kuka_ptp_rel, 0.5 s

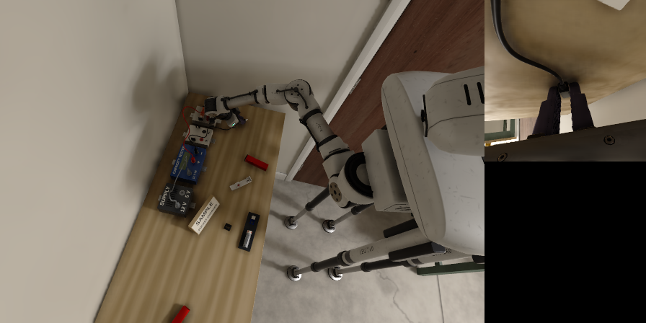R joints 72 96 -123 74 86 -98 -26, 559 -455 16, -60 -29 -74, 44 -90 0, 13. Torso joints 653. Base. Camera 623 292 1036, -6 -45 -89, -100 -3 8

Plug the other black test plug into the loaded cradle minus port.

PTP_REL {A1 1.35, A2 2.62, A3 1.51, A4 2.99, A5 0.05, A6 -0.99, A7 1.38}
GRIP(0.0)
